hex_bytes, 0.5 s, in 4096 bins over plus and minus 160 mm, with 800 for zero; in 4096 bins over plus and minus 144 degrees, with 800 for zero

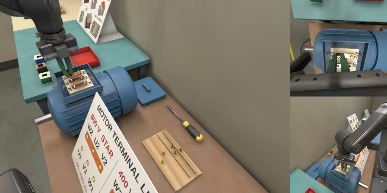R -275 371 506, 0 100 0, 78 0 62, 9. Base. Camera 629, 1 70 71, 100 -1 0

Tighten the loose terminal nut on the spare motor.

8018027F4802801970C7A800800800
